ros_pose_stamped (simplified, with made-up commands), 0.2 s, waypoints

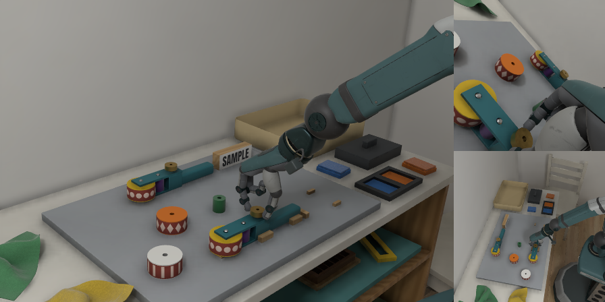R 446 193 896, 0 0 -100, 91 42 0, 16, tips 17 26 124, 15 68 125, 6 45 69. Camera -310 691 1400, 80 -45 -40, -47 -88 4
pose: {position: {x: 0.4463, y: 0.1928, z: 0.8956}, orientation: {x: -0.540, y: -0.842, z: 0.002, w: 0.000}}
gripper: {position: 0.0158}
thumb: {thumb_x: 0.0169, thumb_y: 0.0256, thumb_z: 0.1241}
index: {index_x: 0.0152, index_y: 0.0683, index_z: 0.1249}
middle: {middle_x: 0.0064, middle_y: 0.0446, middle_z: 0.0693}

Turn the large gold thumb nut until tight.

pose: {position: {x: 0.4465, y: 0.1927, z: 0.8957}, orientation: {x: -0.540, y: -0.842, z: 0.003, w: 0.000}}
gripper: {position: 0.0156}
thumb: {thumb_x: 0.0052, thumb_y: 0.0266, thumb_z: 0.1241}
index: {index_x: 0.0253, index_y: 0.0671, index_z: 0.1249}
middle: {middle_x: 0.0064, middle_y: 0.0445, middle_z: 0.0685}
